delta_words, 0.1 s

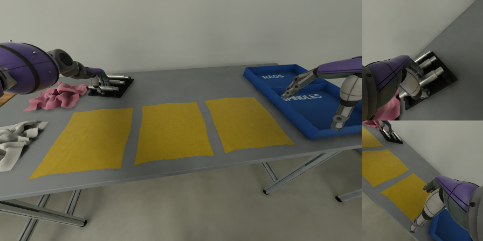R 300 196 233, 0 100 0, -34 0 94, 96, tips 15 -12 123, 21 106 124, 4 106 125, -13 107 122. L -376 350 560, 1 99 14, -14 14 -98, 35, tips 15 -22 124, 21 -71 125, 4 -72 125, -12 -72 121. Base. Head 0 46. Camera 1238, 0 72 70, 100 0 0

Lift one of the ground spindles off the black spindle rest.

R right 0t500500500 L left 5 up 4 away 1 ccw 1 tipright 1t500501500i500499500m500500500r500500500 E500499
